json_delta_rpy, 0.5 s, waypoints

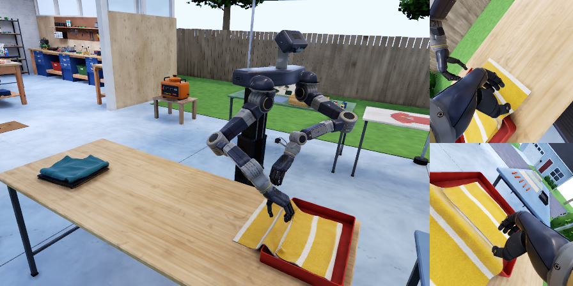R 413 -442 942, 5 4 -100, 81 58 7, 42, tips 15 19 124, 21 75 125, 4 76 125, -13 76 122, -28 78 109. L 237 -210 947, 1 3 -100, 4 100 3, 42, tips 15 -18 124, 21 -75 125, 4 -75 125, -13 -76 122, -28 -78 109. Base. Camera 914 -1288 1627, -68 63 -37, 67 74 4

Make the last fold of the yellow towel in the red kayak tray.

{"right": {"position": {"x": -12.6, "y": 19.6, "z": 6.2}, "rotation": {"roll": 0.2, "pitch": -0.3, "yaw": 3.9}, "thumb": {"thumb_x": 0.0, "thumb_y": -0.7, "thumb_z": 0.0}, "index": {"index_x": 0.0, "index_y": 1.0, "index_z": 0.0}, "middle": {"middle_x": 0.0, "middle_y": -0.4, "middle_z": -0.1}, "ring": {"ring_x": 0.0, "ring_y": 0.2, "ring_z": 0.0}, "little": {"little_x": 0.0, "little_y": 0.5, "little_z": 0.0}}, "left": {"position": {"x": -49.6, "y": 9.2, "z": 1.8}, "rotation": {"roll": 2.0, "pitch": 0.4, "yaw": -33.9}, "thumb": {"thumb_x": 0.5, "thumb_y": 0.6, "thumb_z": 0.0}, "index": {"index_x": 0.0, "index_y": -0.1, "index_z": 0.0}, "ring": {"ring_x": 0.0, "ring_y": -0.1, "ring_z": 0.0}, "little": {"little_x": 0.0, "little_y": -0.6, "little_z": 0.0}}, "base": {"forward": 0.2, "left": 0.1, "turn_left": 0.0}}
